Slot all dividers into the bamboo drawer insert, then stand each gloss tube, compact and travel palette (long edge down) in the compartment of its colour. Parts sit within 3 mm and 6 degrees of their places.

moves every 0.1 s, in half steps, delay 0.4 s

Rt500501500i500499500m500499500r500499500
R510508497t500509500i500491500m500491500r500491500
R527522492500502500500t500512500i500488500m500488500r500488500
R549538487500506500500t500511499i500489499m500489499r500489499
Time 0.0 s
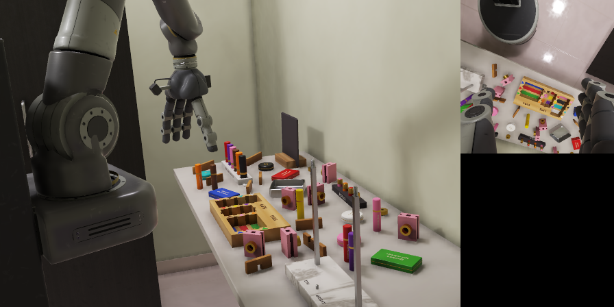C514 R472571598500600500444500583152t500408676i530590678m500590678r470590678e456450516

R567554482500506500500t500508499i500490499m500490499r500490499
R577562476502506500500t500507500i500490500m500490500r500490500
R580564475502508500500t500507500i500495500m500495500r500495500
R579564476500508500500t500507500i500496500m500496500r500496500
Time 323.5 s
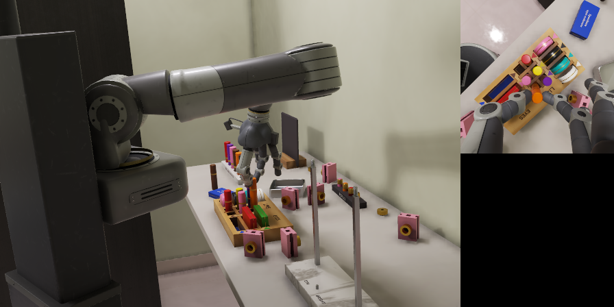C514 R508611633485598516556495583015t500479675i530595677m500518678r470595676e539527527

R500532502
R500532500
R500524500e502526496
R500512500e500518500
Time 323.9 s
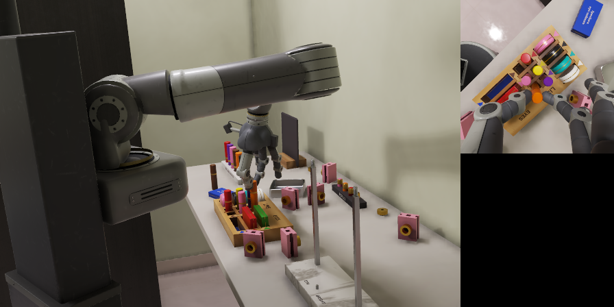C514 R508614633487598515556495583015t500479675i530595677m500518678r470595676e539528528

Re500504500
R500498498
hold
hold
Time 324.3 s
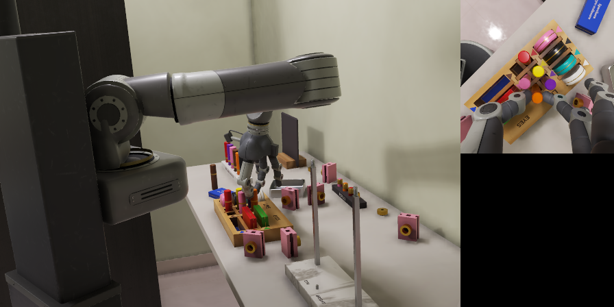C514 R508620633487598515556495583015t500479675i530595677m500518678r470595676e540532529

hold
Rt500504499m500492498
Rt500499500m500499500
Rt500498500m500501500
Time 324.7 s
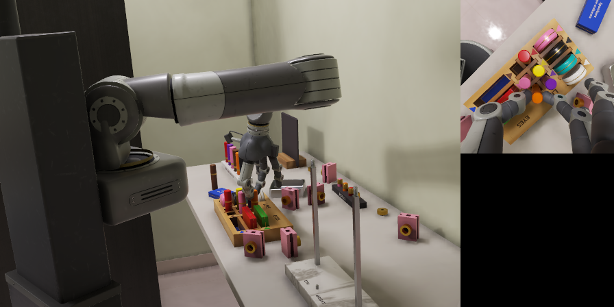C514 R508620633487598515556495583015t500479675i530595677m500518678r470595676e540533528

Rt500497500m500503500
hold
Rt500498500
Rt500499500i500510495m500502500r500510495
Rt500499500i500517491m500502500r500517491
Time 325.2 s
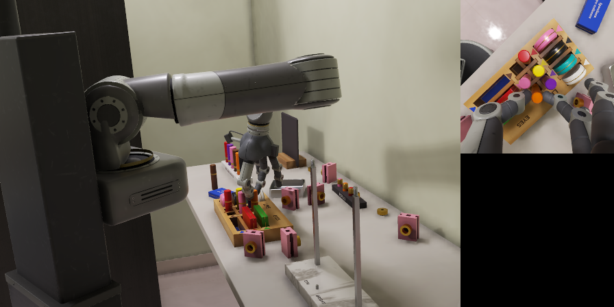C514 R508620633487598515556495583017t500478676i530595677m500519678r470595676e540533528

Ri500517490r500517490
Rt500499500i500515490r500516489
Ri500510492m500501500r500514489
Ri500511491r500511492
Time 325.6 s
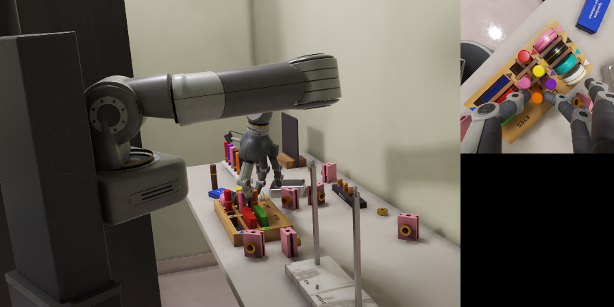C514 R508620633487598515556495583023t500475676i530596676m500522678r470596675e540533528

Ri500508493r500507495
Ri500506495r500503497
Rr500501499
hold
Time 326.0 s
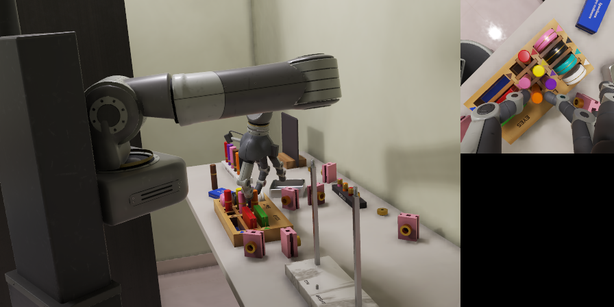C514 R508620633487598515556495583025t500475676i530616664m500523678r470617663e540533528

R500490500t500492500m500508500
R500470500t500483500m500517500r500504496
R498448504500496500500t500476500m500524500
R493432512498492498500t500472500m500527500
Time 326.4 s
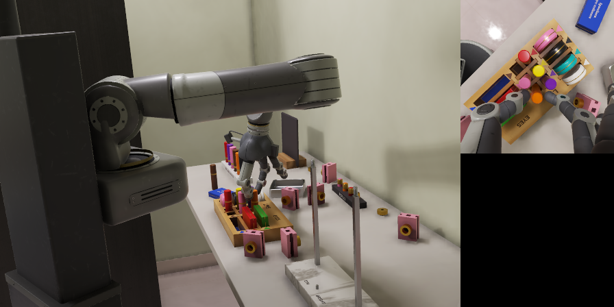C514 R508620633487598515556495583026t500474676i530624658m500524678r470623658e540533528

R489440523494486494500t500471500m500528500r500504496
R482466535493480490500t500478500e487474557
R478490543493476488500m500512499
R478502543493474488500
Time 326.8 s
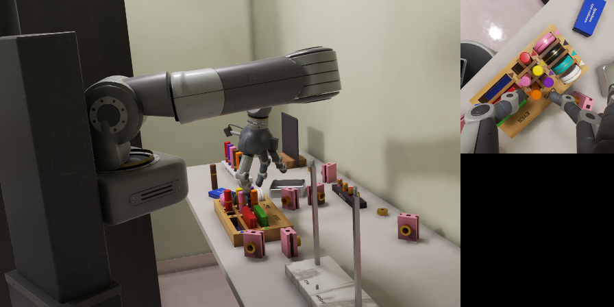C514 R508614633487598515555494583052t500462676i530624657m500537679r470622659e539528528

R478506543495474486500
R478508543495476486500
R478508541495476486500
R478506541497474484500
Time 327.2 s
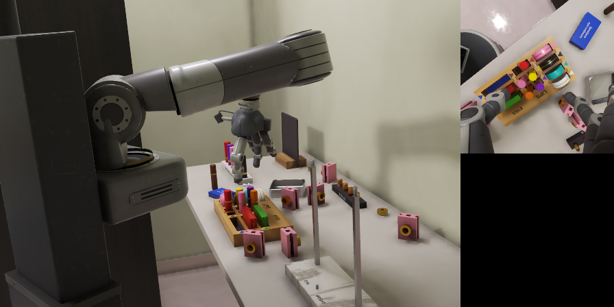C514 R504605640492599509542495591106t500435676i530624657m500564679r470622660e536521540

R478506541499474484500e475508553
R478506541499476484500
R478508541499476486500
R478506541501474486500
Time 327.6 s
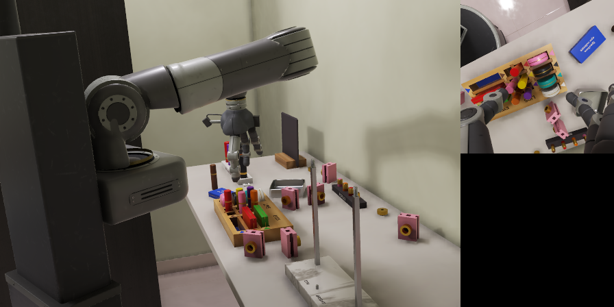C514 R500607650501600503523496597109t500433676i530624657m500566678r470622660e531520555

R478508541501474484500
R478508541501474484500
R478508541503474484500e474516539
R478506539503476484500e476516533
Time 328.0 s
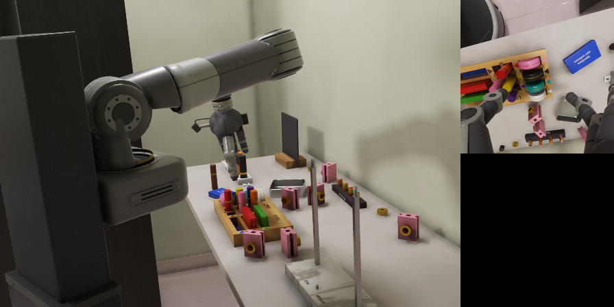C514 R495608659512599503503497600110t500433676i530624657m500566678r470622660e524521568

R478506539505476484500
R476506541505474486500
R476508541505474486500
R480508539507474484500
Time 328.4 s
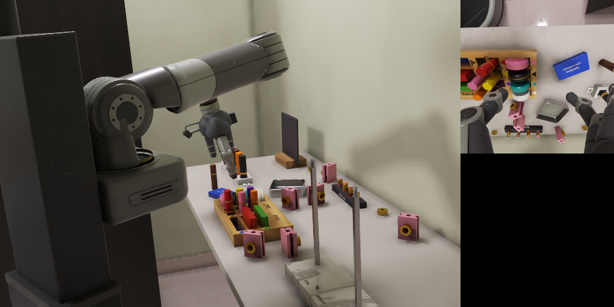C514 R491610667522597506484497599110t500433676i530624657m500566678r470622660e518524577

R480512537507476486500e485522517
R478518537507476486500e485528517
R480532535507478488500
R482550531507480490500
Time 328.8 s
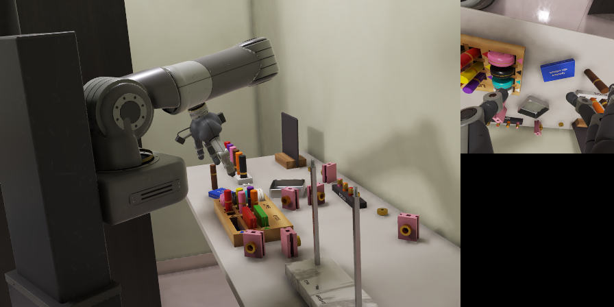C514 R485612678531594515463498593110t500433676i530624657m500566678r470622660e512526584

R489560523506484492500
R493562514506490494500t500499500
R496556506e498542500
R498544502502498500500
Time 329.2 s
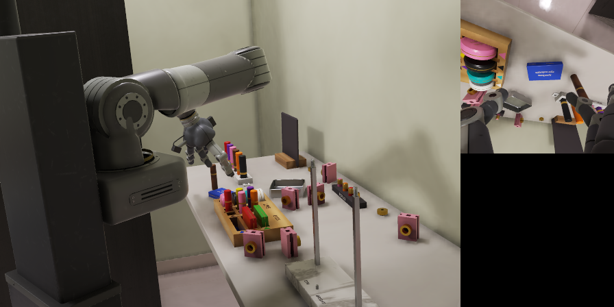C514 R481616686537589525446499584110t500433676i530624657m500566678r470622660e508532589

R500526500
R500510498
hold
hold
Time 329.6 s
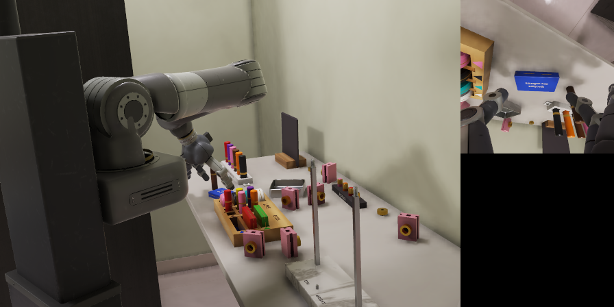C514 R479629690539587531440499580110t500432676i530624657m500566678r470622660e505540591

hold
R502512500500498500500
R502524500
R500530498
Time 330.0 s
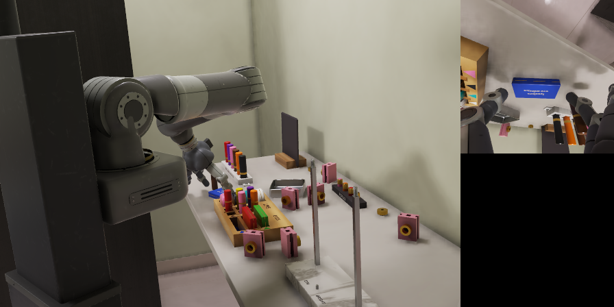C514 R479633690538587531439498579110t500432676i530624657m500566678r470622660e505542591

R498526498
R500516500e500516498
hold
R502502500500500500500
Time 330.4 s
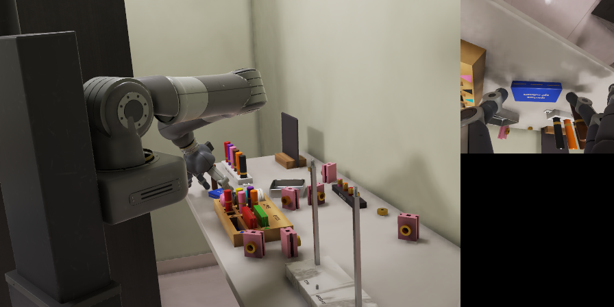C514 R479635690538587532439498579110t500432676i530624657m500566678r470622660e505544591

Rt500505500m500495500r500503497
Rt500512500m500489500
Rt500506500i500499501m500492501r500502498
Rt500513500i500494505m500483500r500499501
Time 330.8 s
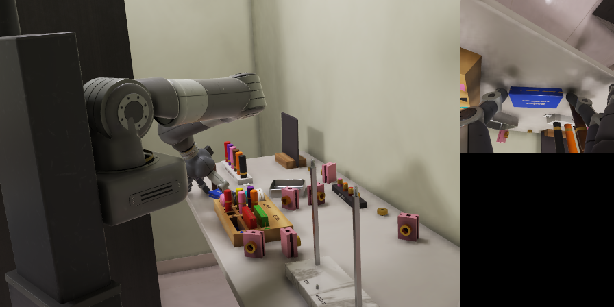C514 R479639690538587532438499579111t500432676i530624657m500566678r470622660e505546591

Rt500519500i500493506m500474498r500496503
Rt500521499i500492506m500472497r500493506
Rt500523499i500492506m500472497r500492506
Ri500492506m500471496r500492506
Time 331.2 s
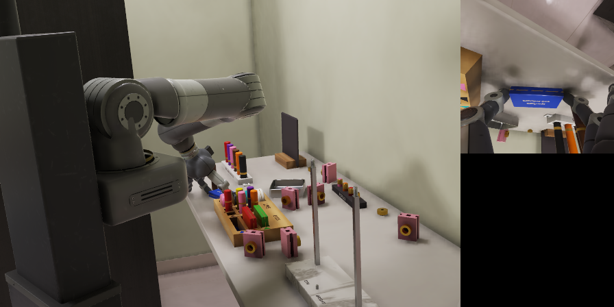C514 R479639690539587531438499579098t500437676i530624658m500558678r470621660e504546591

Ri500492505r500492505
Ri500492505r500493504
Ri500492505r500495503
R500498498t500520499i500492505m500473497r500494504
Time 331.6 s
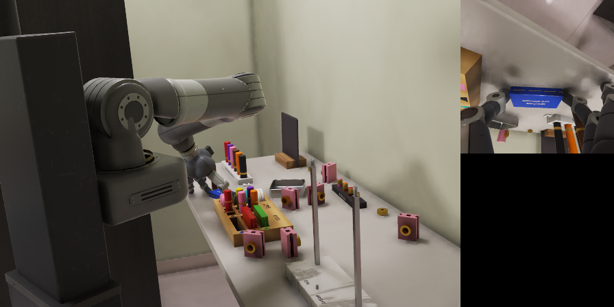C514 R479639690539587531438499579094t500439676i530615665m500556678r470614666e504546591

R500480498i500492505m500474497r500493504
R502456500t500519499i500492505r500495502
R500424500500502500500i500493504m500475497r500499500e506458498
R500406496498506502500r500498501e508448496
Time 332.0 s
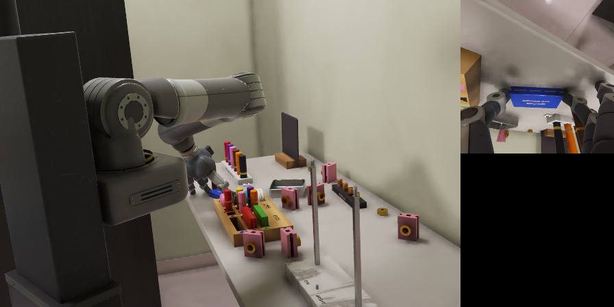C514 R479639690538587532438498579094t500439676i530609669m500556678r470606671e505546591

R503422490496516506500i500497501r500496502
R505450486493528510500
R505472484491534512500
R505484482491534514500t500519499i500497501m500470496
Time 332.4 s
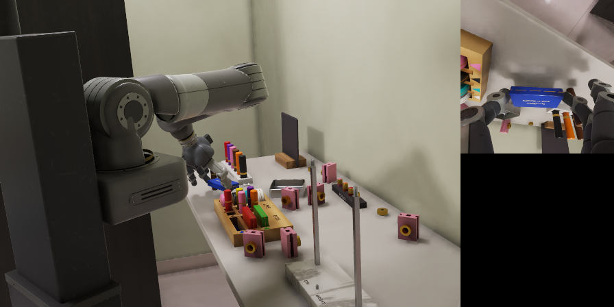C514 R479629690538587532439498579094t500439676i530600674m500556678r470600674e506540590

R507490480493534514500e496492502
R507490480495536514500t500520499m500469496r500498500e498498502
R507490480495536516500t500521499e500492500
R507490482497534516500
